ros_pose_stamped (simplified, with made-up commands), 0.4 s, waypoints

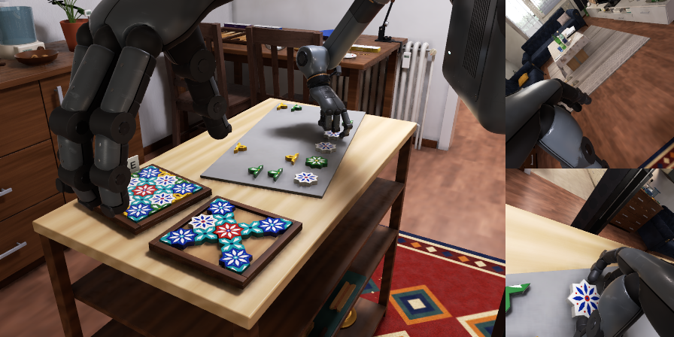R 304 -527 798, 0 0 -100, -55 84 0, 32, tips 17 13 110, 27 79 111, 6 44 75, -13 40 67. L 428 443 1162, 0 1 -100, -49 -87 0, 96, tips 17 13 122, 29 -106 123, 6 -107 125, -18 -107 121. Base. Camera 315 716 1285, 16 -89 -44, -99 -17 -1
right_pose: {position: {x: 0.3035, y: -0.5275, z: 0.7984}, orientation: {x: 0.285, y: -0.959, z: -0.002, w: 0.001}}
right_gripper: {position: 0.0325}
right_thumb: {thumb_x: 0.0173, thumb_y: 0.0125, thumb_z: 0.1105}
right_index: {index_x: 0.0269, index_y: 0.0793, index_z: 0.1113}
right_middle: {middle_x: 0.0056, middle_y: 0.0437, middle_z: 0.0746}
right_ring: {ring_x: -0.0131, ring_y: 0.0400, ring_z: 0.0665}
left_pose: {position: {x: 0.4283, y: 0.4429, z: 1.1619}, orientation: {x: -0.967, y: 0.256, z: 0.001, w: 0.002}}
left_gripper: {position: 0.0960}
left_thumb: {thumb_x: 0.0169, thumb_y: 0.0126, thumb_z: 0.1220}
left_index: {index_x: 0.0291, index_y: -0.1060, index_z: 0.1235}
left_middle: {middle_x: 0.0056, middle_y: -0.1069, middle_z: 0.1246}
left_ring: {ring_x: -0.0180, ring_y: -0.1070, ring_z: 0.1210}
base: {forward: 0.0000, left: 0.0000, turn_left: 0.000}

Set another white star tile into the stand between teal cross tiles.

right_pose: {position: {x: 0.3035, y: -0.5275, z: 0.7944}, orientation: {x: 0.285, y: -0.959, z: -0.001, w: 0.001}}
right_gripper: {position: 0.0216}
right_thumb: {thumb_x: 0.0173, thumb_y: 0.0207, thumb_z: 0.1081}
right_index: {index_x: 0.0267, index_y: 0.0718, index_z: 0.1093}
right_middle: {middle_x: 0.0056, middle_y: 0.0439, middle_z: 0.0744}
right_ring: {ring_x: -0.0133, ring_y: 0.0406, ring_z: 0.0658}
left_pose: {position: {x: 0.4281, y: 0.4429, z: 1.1622}, orientation: {x: -0.967, y: 0.256, z: 0.002, w: 0.004}}
base: {forward: 0.0000, left: -0.0001, turn_left: 0.000}
